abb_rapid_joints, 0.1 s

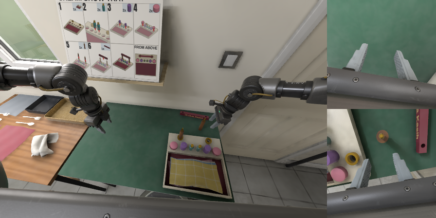R joints 99 43 -120 102 -52 8 65, 518 -274 887, 2 25 -97, 99 -11 -1, 46. L joints 108 48 -117 126 -72 2 69, 425 321 952, 0 0 -100, 99 -10 0, 55. Torso joints 749. Base. Head 3 49. Camera 128 3 1442, 66 3 -75, 5 -100 0
T_ROB_R: MoveAbsJ [98.7,43.0,-120.4,102.4,-52.0,7.5,65.1], vmax, fine, tool0;
T_ROB_R: g_MoveTo 45.7;
T_ROB_L: MoveAbsJ [108.5,48.4,-117.2,126.1,-72.4,2.2,69.2], vmax, fine, tool0;
T_ROB_L: g_MoveTo 55.2;
Set_torso [749.0];
Set_base [0.0,0.0,0.0];
Set_head [2.9,48.6];

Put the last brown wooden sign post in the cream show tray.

T_ROB_R: MoveAbsJ [97.5,40.6,-120.4,99.9,-51.0,7.6,65.3], vmax, fine, tool0;
